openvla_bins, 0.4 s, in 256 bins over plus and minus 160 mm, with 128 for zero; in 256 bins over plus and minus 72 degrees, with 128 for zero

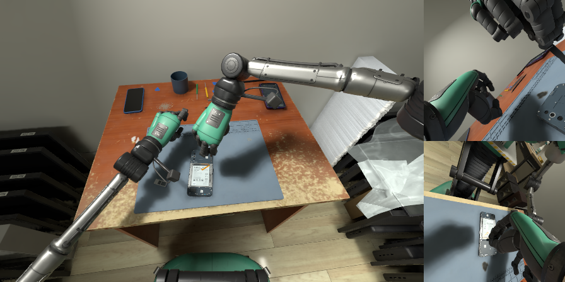R 5 24 496, -6 51 86, -49 73 -47, 0, tips 13 38 124, 21 48 122, 4 54 123, -9 33 67, -19 34 62. L -94 -58 587, 26 -20 94, -38 88 29, 10, tips 17 -29 107, 18 -65 108, 6 -43 74, -10 -40 66, -21 -40 60. Base. Head 0 44. Camera 1258, 0 -60 -80

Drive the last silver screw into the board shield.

128 128 129 128 113 108 1 128 128 128 128 128 128 128 128 128 128 128 128 128 128 128 128 128 128 128 128 128 27 128 128 128 128 128 128 128 128 128 128 128 128 128 128 128 128 128 128 128 128
